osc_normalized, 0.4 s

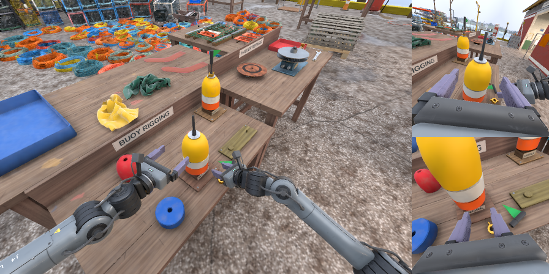R 633 -197 807, 76 32 -57, 38 -92 0, 45. L 638 -22 956, 69 -71 -17, -72 -70 0, 94. Base. Head -16 46. Camera 237 -22 1446, 67 -19 -72, -28 -96 0

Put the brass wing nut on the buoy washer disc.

[0.000, -0.139, -0.320, -0.002, 0.011, 0.081, 0.04, 0.000, 0.000, 0.000, 0.000, 0.000, 0.000, -1.00, 0.000, 0.000, 0.000, 0.000, 0.000]
